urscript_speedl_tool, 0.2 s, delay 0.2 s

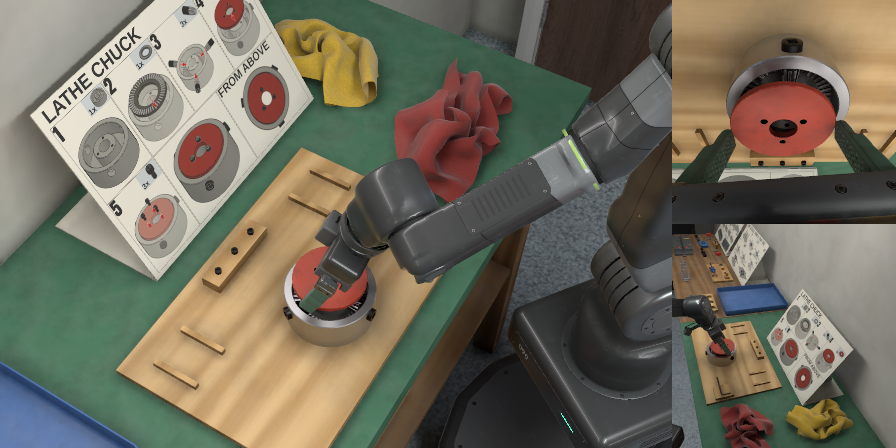R -19 1055 710, -36 92 17, -41 0 -91, 100. Camera 1147, -1 80 60, 100 1 0

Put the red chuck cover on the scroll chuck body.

speedl(in_tool([0.000, 0.000, 0.000, 0.01, 0.00, 0.00]), a=5)
rq_move(45)
